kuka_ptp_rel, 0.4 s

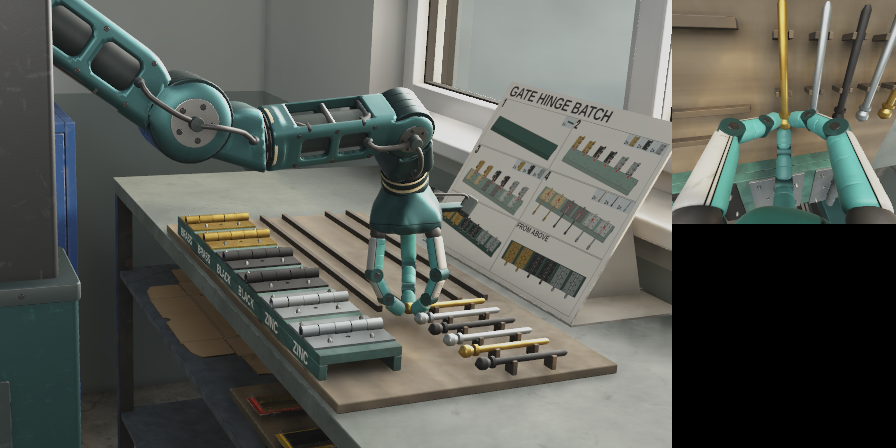R joints 89 46 49 25 -75 116, 110 -569 35, -17 -1 -98, -86 49 15, 9, tips 0 -12 152, 12 7 151, -11 6 151. Torso joints 725. Base. Camera -1002 5 476, 89 -37 -26, -38 -93 5

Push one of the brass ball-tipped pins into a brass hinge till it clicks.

PTP_REL {A1 -0.45, A2 -0.70, A3 9.70, A4 -0.13, A5 -8.05, A6 4.47}
GRIP(10.8)
SET_thumb({thumb_x 0.0, thumb_y 1.0, thumb_z -0.5})
SET_index({index_x -1.0, index_y -0.5, index_z -1.0})
